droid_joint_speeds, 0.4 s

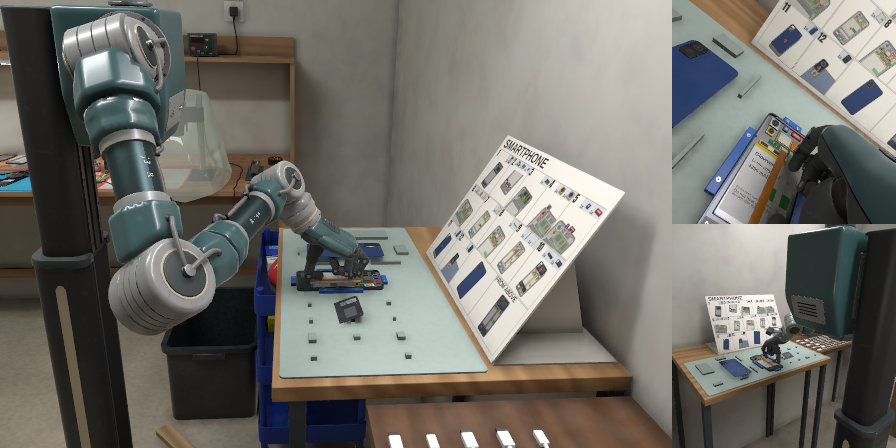R joints 18 40 -57 129 4 -82 66, 394 -57 863, 1 5 -100, 100 3 1, 28, tips 16 17 107, 16 76 107, 6 44 74, -10 40 66, -22 39 59. Torso joints 765. Base. Camera 308 -979 1306, 9 94 -33, 100 -8 2

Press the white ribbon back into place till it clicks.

[-0.02, -0.01, -0.01, -0.03, -0.03, 0.03, 0.00, 0.71, 0.000, 0.000, 0.000, 0.000, 0.000, 0.000, 0.000, 0.000, 0.000, 0.000, 0.000, 0.000, 0.000, 0.000, 0.000, 0.000, 0.000, 0.000, 0.000]
